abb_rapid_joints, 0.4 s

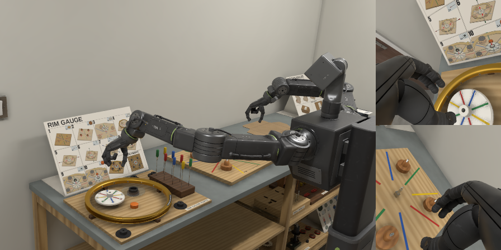R joints 117 64 -106 118 84 -60 35, 505 -209 220, 1 0 -100, 92 39 1, 37, tips 13 14 104, 20 64 105, 6 64 105, -8 33 55, -18 33 50. L joints 110 70 -111 73 73 -62 44, 576 555 170, -1 0 -100, -81 -58 1, 37, tips 13 -14 104, 20 -64 105, 5 -64 106, -9 -33 56, -18 -33 50. Torso joints 712. Base. Camera -548 1395 787, 65 -70 -31, -72 -69 7
T_ROB_R: MoveAbsJ [117.4,63.6,-106.2,117.6,84.0,-60.0,35.0], vmax, fine, tool0;
T_ROB_R: g_MoveTo 37.2;
T_ROB_R: Set_thumb [12.5,14.4,104.2];
T_ROB_R: Set_index [20.3,64.0,105.3];
T_ROB_R: Set_middle [5.5,64.4,105.3];
T_ROB_R: Set_ring [-8.0,33.5,55.4];
T_ROB_R: Set_little [-17.8,33.0,49.9];
T_ROB_L: MoveAbsJ [109.9,69.9,-111.0,73.2,72.5,-61.6,44.1], vmax, fine, tool0;
T_ROB_L: g_MoveTo 37.0;
T_ROB_L: Set_thumb [12.8,-14.5,104.3];
T_ROB_L: Set_index [20.2,-64.2,105.2];
T_ROB_L: Set_middle [5.4,-64.0,105.7];
T_ROB_L: Set_ring [-8.6,-33.4,55.7];
T_ROB_L: Set_little [-18.0,-32.8,50.3];
Set_torso [711.5];
Set_base [0.0,0.0,0.0];

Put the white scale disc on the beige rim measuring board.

T_ROB_R: MoveAbsJ [117.5,63.7,-106.2,117.6,84.2,-60.1,35.0], vmax, fine, tool0;
T_ROB_R: g_MoveTo 36.7;
T_ROB_R: Set_thumb [12.6,14.3,104.2];
T_ROB_R: Set_little [-17.6,33.1,49.9];
T_ROB_L: MoveAbsJ [101.9,66.6,-116.3,67.3,69.1,-53.4,56.7], vmax, fine, tool0;
T_ROB_L: g_MoveTo 37.4;
T_ROB_L: Set_thumb [13.0,-14.5,104.3];
T_ROB_L: Set_index [20.2,-63.6,105.2];
T_ROB_L: Set_ring [-8.7,-33.4,55.7];
T_ROB_L: Set_little [-17.3,-32.9,49.6];
Set_base [-0.1,0.0,0.0];
